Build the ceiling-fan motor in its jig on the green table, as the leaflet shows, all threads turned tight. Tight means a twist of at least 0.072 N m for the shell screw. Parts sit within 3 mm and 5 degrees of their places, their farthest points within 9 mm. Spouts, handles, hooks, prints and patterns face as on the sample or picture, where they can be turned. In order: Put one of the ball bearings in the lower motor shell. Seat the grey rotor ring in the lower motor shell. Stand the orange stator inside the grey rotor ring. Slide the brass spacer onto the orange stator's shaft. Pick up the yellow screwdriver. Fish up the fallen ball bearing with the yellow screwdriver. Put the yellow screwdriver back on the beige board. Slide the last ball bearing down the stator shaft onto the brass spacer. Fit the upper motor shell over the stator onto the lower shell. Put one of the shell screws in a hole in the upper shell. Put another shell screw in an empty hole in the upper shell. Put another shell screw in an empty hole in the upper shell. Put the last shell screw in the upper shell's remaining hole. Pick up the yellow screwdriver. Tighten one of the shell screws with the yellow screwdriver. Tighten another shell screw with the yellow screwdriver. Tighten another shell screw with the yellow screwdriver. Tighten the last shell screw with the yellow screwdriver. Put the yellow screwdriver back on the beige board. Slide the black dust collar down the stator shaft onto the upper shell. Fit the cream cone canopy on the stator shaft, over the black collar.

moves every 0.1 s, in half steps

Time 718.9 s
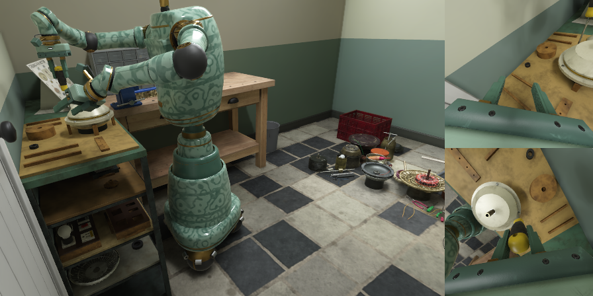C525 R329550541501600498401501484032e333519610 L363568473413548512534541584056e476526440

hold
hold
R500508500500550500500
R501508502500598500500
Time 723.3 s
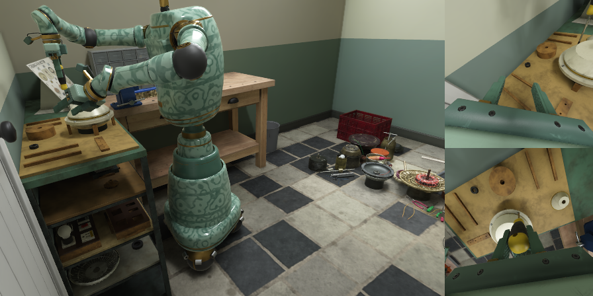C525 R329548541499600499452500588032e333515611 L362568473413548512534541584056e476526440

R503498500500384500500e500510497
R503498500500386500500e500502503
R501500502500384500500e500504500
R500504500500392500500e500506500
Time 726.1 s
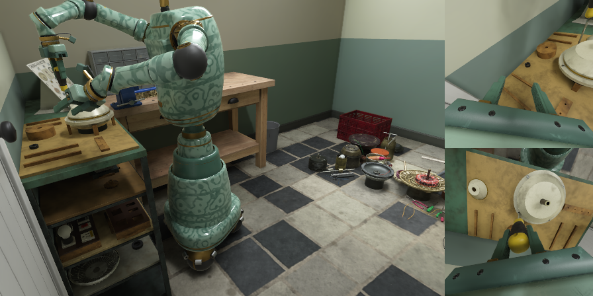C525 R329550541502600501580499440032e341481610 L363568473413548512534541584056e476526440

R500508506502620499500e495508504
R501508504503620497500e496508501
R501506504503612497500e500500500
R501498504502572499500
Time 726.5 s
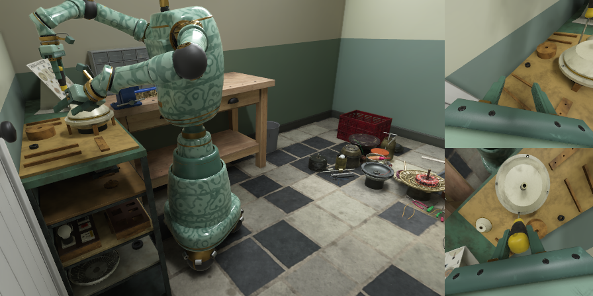C525 R329550541503600500506500400032e341482611 L363568473413548512534541584056e476526440

R503490503502518499500e498502501
R501488502502458499500e487526503
R501492502502410499500
R500498503500390500500
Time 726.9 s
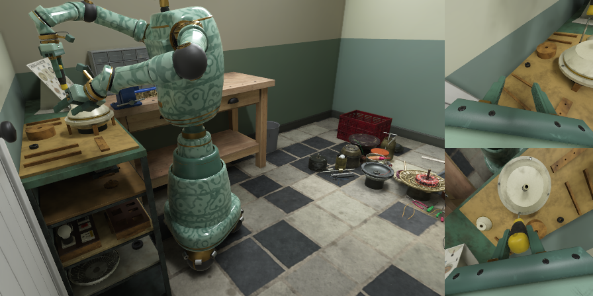C525 R329549541503600501520500402032e339486612 L363568473413548512534541584056e476527440

R500498500500386500500
R502500499500384500500
R502500499500386500500
R501500502500384500500
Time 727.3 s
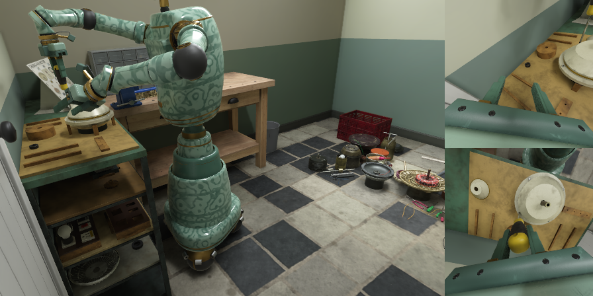C525 R329549541502600502588499452032e336494612 L362568473413548512534541584056e476527440

R501498502500384500500
R501498502500384500500
R500500500500384500500
R502500499500384500500
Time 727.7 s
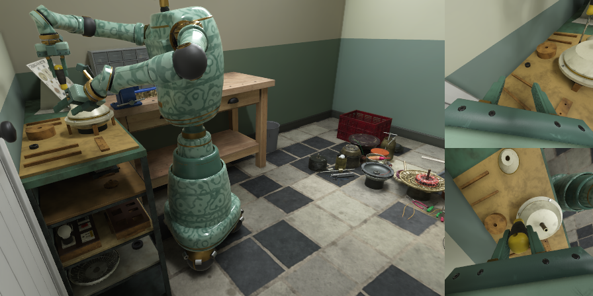C525 R329549541500600502588499547032e334502612 L362568473413548512534541584056e476527440

R503500500500386500500
R501500502500384500500
R501498502500386500500
R503498500500386500500
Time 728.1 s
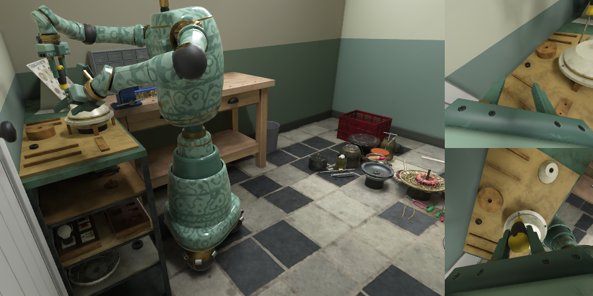C525 R329549541499600501531499595032e333510611 L362568473413548512534541584056e476527440

R503500500500386500500
R500500500500384500500e500528494
R500498500500384500500e500514500
R501498502500384500500e500504503
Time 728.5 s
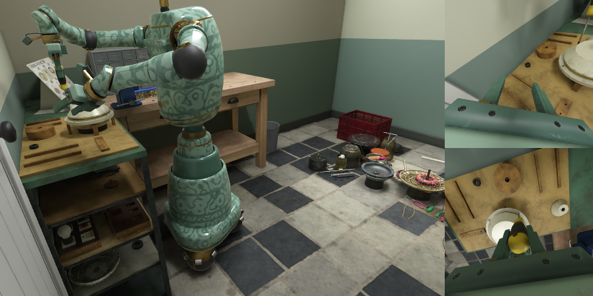C525 R329549541499600499448500585032e333516610 L362568473413548512534541584056e476527440

R501498502500386500500e500502503
R501500502499384498500e500506500
R501502502499392498500e500508500
R500508500500434500500
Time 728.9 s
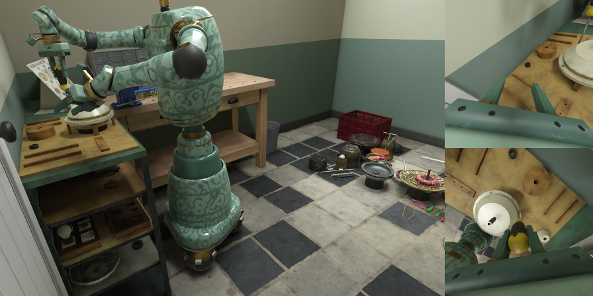C525 R329549541501600498400501506032e333518611 L362568473413548512534541584056e476526440

R500514500500476500500
R503510500500496500500
R501508502
R500508500
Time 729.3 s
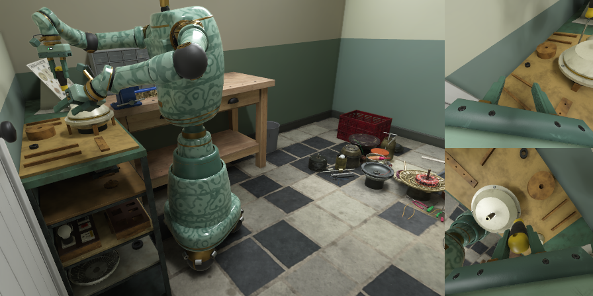C525 R329550541500600498400500495032e333519611 L363568474413548512534541584056e476526440

hold
R500508500500510500500
R501508502500550500500
R500510500500594500500
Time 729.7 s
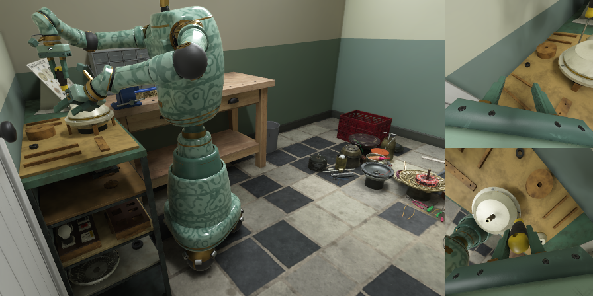C525 R329550541500600498401501510032e333518611 L363568474413548512534541584056e476526440

R500510500502614499500
R500510500502618499500
R498510501501620502500
R498510501501616502500
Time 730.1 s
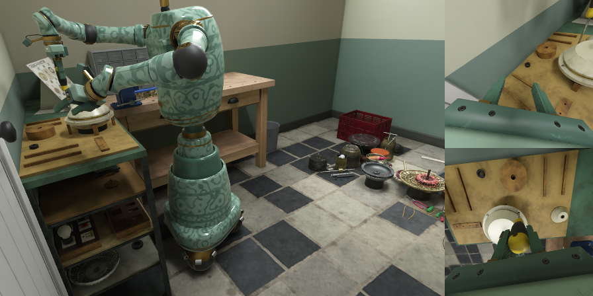C525 R329550541499600499443501582032e333509613 L363568473413548512534541584056e476526440

R498510501501598502500
R498510501503576500500
R497510503503568500500
R497510503501566502500
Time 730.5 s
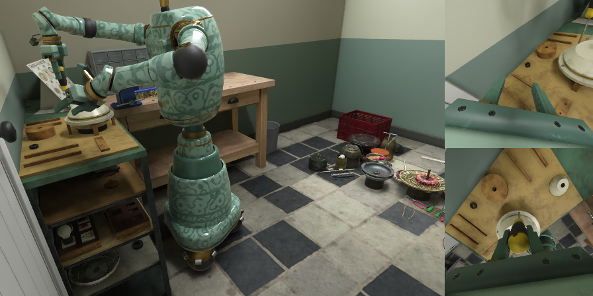C525 R329550541499600500501500600032e334502613 L363568473413548512534541584056e476526440

R498510504501566502500
R498510501503566500500
R498508501503566500500
R500508503503564500500
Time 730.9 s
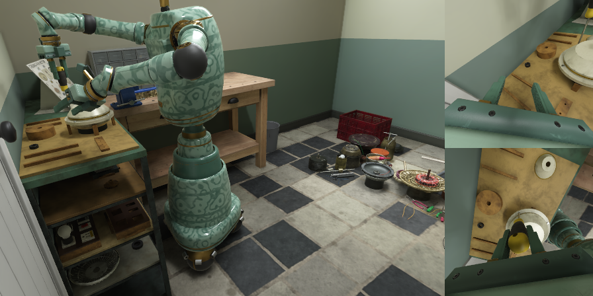C525 R329550541499600501547500588032e335498613 L363568473413548512534541584056e476526440

R498508504501548502500
R498508504503532500500
R498508504503526500500
R500500500500498500500
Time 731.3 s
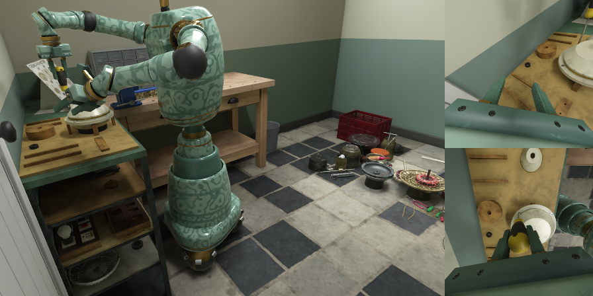C525 R329550541500600501569500572032e336495613 L363568473413548512534541584056e476526440

hold
hold
hold
hold
R500490500
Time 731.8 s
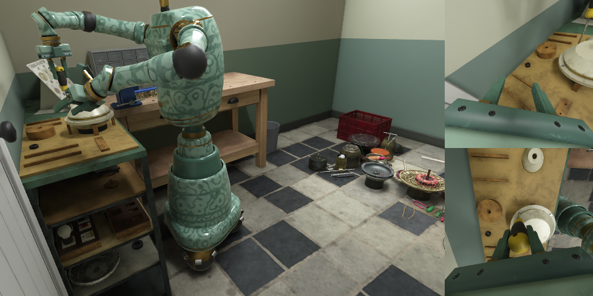C525 R329550541500600501565500576032e336496613 L363568473413548512534541584056e476526440

R502480499503494500500
R500470506503456500500
R499468517501414502500
R505478533500398500500
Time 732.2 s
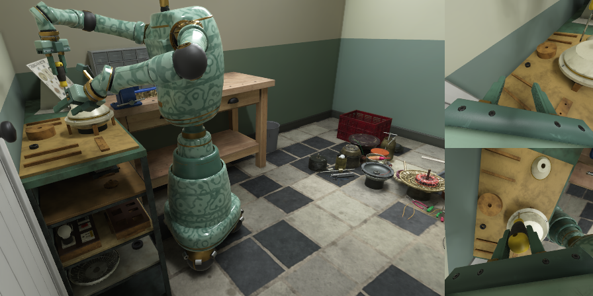C525 R329545542499600502537499593032e336496614 L363568473413548512534541584056e476526440

R513488545500394500500
R526494551500394500500
R539494554500392500500
R551496549502394499500
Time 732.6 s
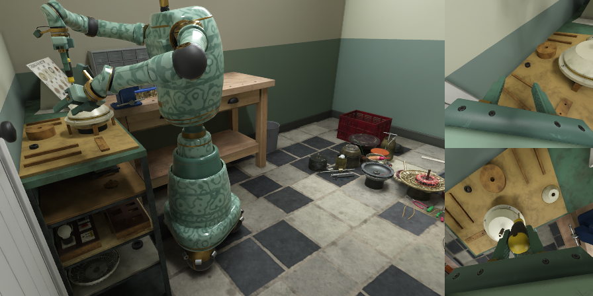C525 R334543552498600499459500591032e334502624 L362568473413548512534541584056e476526440

R560500541502394499500
R568502529502394499500
R568502517502396499500
R561504505502394499500
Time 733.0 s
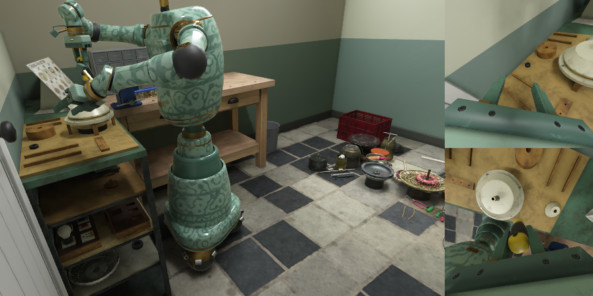C525 R345543559499600498410500543032e333508628 L362568473413548512534541584056e476526440

R553506496500394497500e497520481
R539506493500394497500e500504482
R525506492502400499500e500502484
R512502495500438500500e499504490
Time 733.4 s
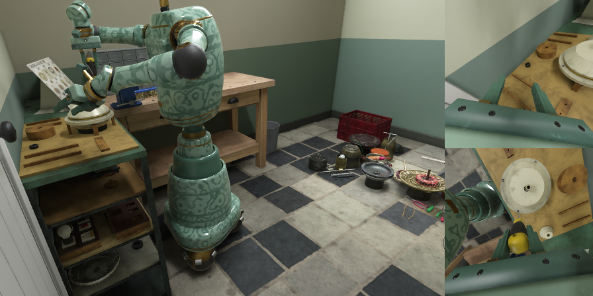C525 R356545558501600499409501458032e333511625 L362568473413548512534541584056e476526440

R504500499e499506498
hold
R500500500500500500500
hold
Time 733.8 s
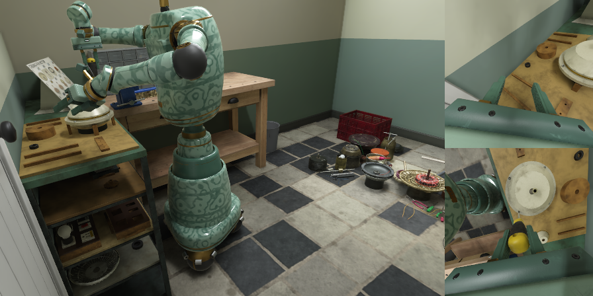C525 R356545558502600499414501449032e332512624 L362568473413548512534541584056e476526440

R503500500500496500500
R501510502500480500500
R501520502500468500500
R502516499500476500500
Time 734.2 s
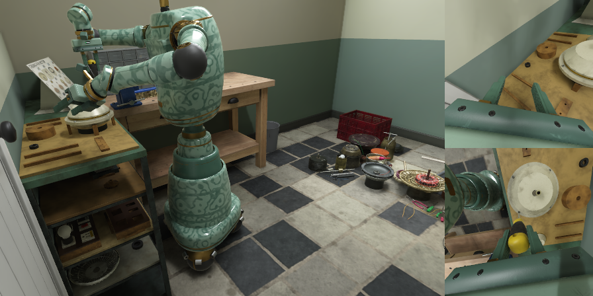C525 R356547558502600499422501438032e332515624 L362568473413548512534541584056e476526440

R500506500
R500504500
R501506502500500500500
R501508502
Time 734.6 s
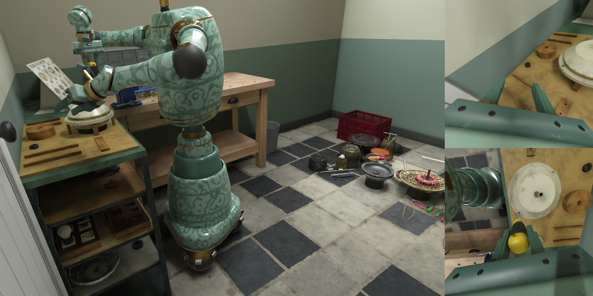C525 R356549558502600499424501435032e332517624 L363568473413548512534541584056e476526440

R503510500
hold
R500512500
hold
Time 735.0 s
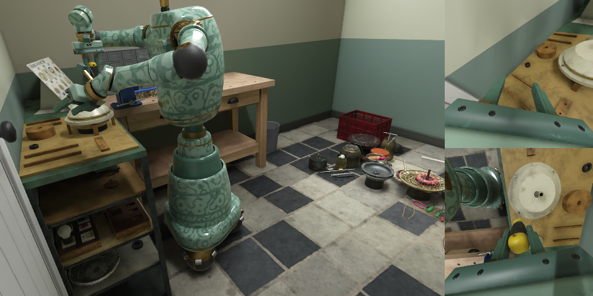C525 R356549558501600499424500435032e332517623 L363568473413548512534541584056e476526440

hold
R500512500500548500500
R500510500500598500500
R498510501500618500500
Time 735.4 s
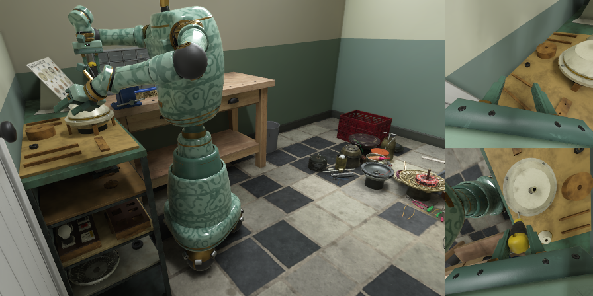C525 R356549558501600499406500465032e332513625 L363568474413548512534541584056e476526440

R498510501500620500500
R498510501500618500500
R498510501501620502500
R498510501501620502500
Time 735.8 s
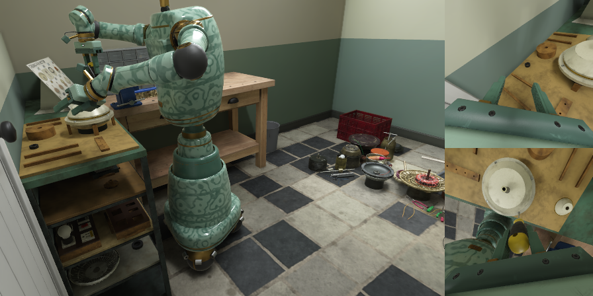C525 R356549558500600499408501540032e334503627 L363568474413548512534541584056e476526440

R498510501501620502500
R498510501501620502500
R498510501501618502500
R498510501501618502500
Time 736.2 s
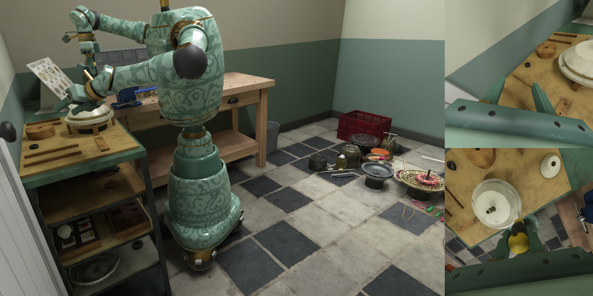C525 R356549558499600500484500599032e336493628 L363568473413548512534541584056e476526440

R498510501501618502500
R498510501503620500500
R500510503503620500500
R500510503503618500500
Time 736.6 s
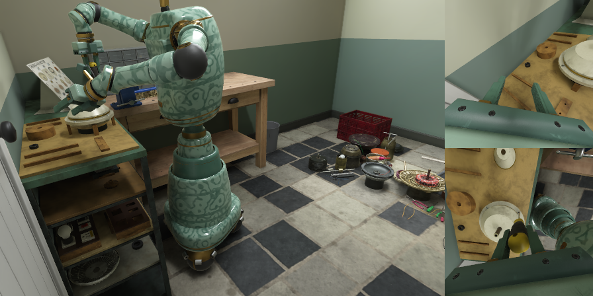C525 R356549558500600501566499575032e339484627 L363568473413548512534541584056e476526440

R500510503503618500500
R500510503503618500500
R500510503503618500500
R500510503503620500500
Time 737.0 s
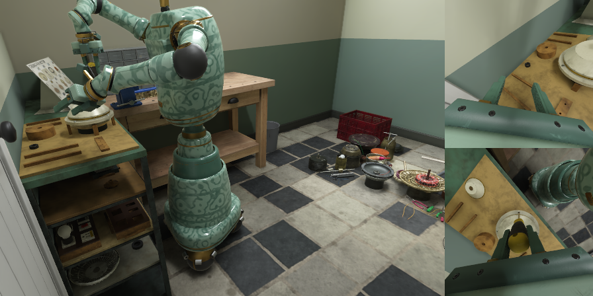C525 R356549558501600502600499497032e344474626 L363568473413548512534541584056e476526440

R500510503502620499500
R500510503502620499500e512482495
R500506503502612499500e505494496
R500498503502570499500
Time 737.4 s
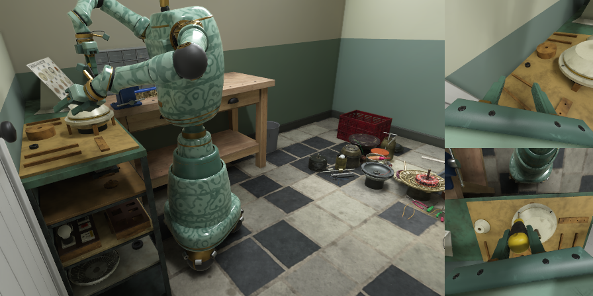C525 R356550558502600501569500428032e348469625 L363568473413548512534541584056e476526440

R500490503502518499500
R503488503502456499500
R504492502500410500500
R500498500500390500500
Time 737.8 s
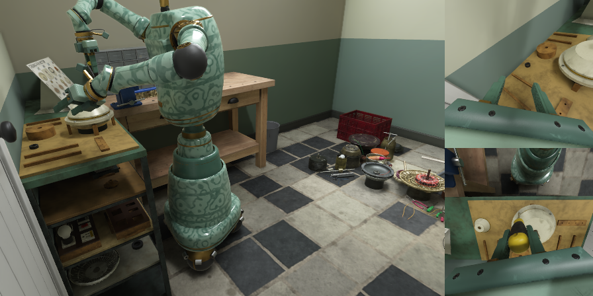C525 R356548558502600502579499439032e346472626 L363568473413548512534541584056e476526440

R498500501500384500500
R500500500500386500500
R501500502500386500500
R501498502500386500500
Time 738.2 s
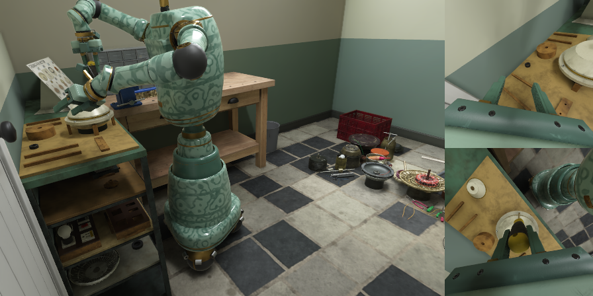C525 R356548558501600503599499510032e340482627 L362568473413548512534541584056e476526440

R500498500500384500500
R500500500500384500500
R501500502500384500500e489532499
R501500502500384500500
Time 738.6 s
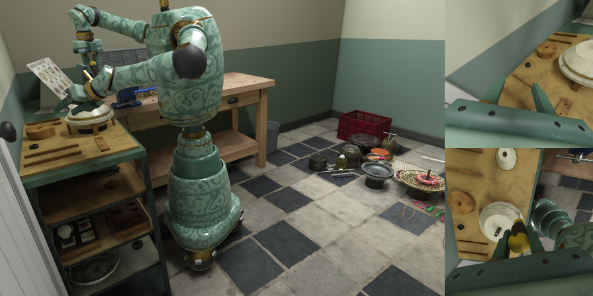C525 R356548558499600502546499589032e337490627 L362568473413548512534541584056e476526440

R502498499500384500500
R500500500500386500500
R500500500502384499500
R500500500502384499500
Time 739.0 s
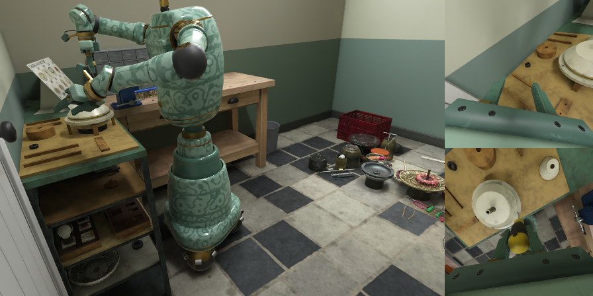C525 R356548558499600501462499592032e334499627 L362568473413548512534541584056e476526440

R502498499499384498500
R503500500499386498500
R501500502500386500500
R500500500500384500500
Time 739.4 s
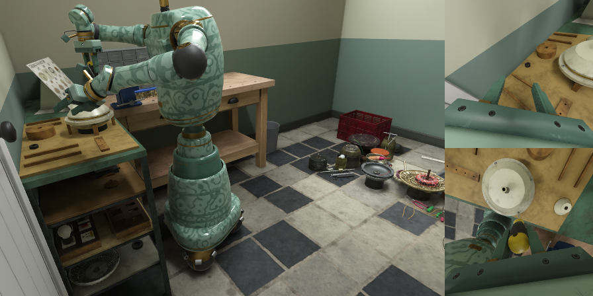C525 R356548558500600499404500530032e333509626 L362568473413548512534541584056e476526440

R502498499500386500500
R503500500500386500500e499526493
R501504502500392500500e500512497
R501510502500432500500
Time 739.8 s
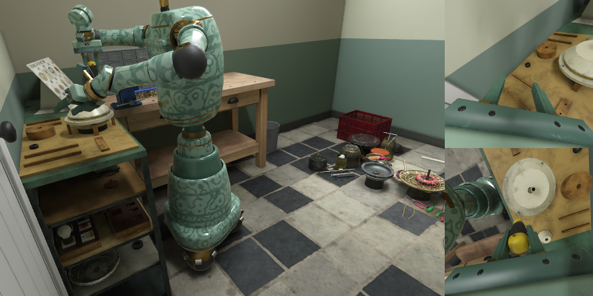C525 R356548558501600499415500448032e332515624 L362568473413548512534541584056e476526440

R500514500
R500510500500496500500
hold
hold
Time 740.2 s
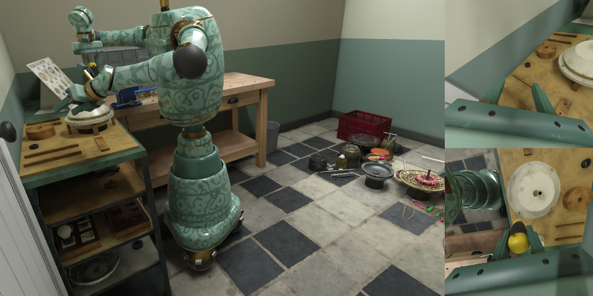C525 R356549558501600499421500439032e332517624 L363568473413548512534541584056e476526440

R500508500500550500500
R500508503500600500500
R500508503500620500500
R500508500501620502500
